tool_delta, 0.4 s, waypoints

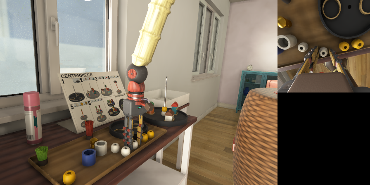R -5 326 639, 0 100 0, 75 0 67, 42. Base. Camera 361, 1 19 98, 100 -4 0

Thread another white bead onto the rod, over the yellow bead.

R500500500500500500486
